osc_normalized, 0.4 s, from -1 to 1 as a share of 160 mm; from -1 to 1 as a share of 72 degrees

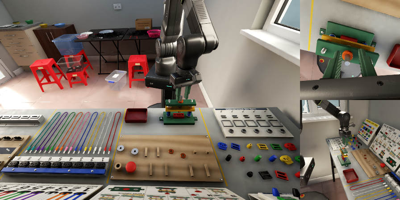R 443 173 932, 1 0 -100, 61 -79 0, 31. Base. Camera 929 207 1318, -71 -28 -64, -33 94 -5

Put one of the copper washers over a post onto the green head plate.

[0.503, 0.138, -0.274, 0.000, 0.000, 0.000, 0.44, 0.000, 0.000, 0.000]
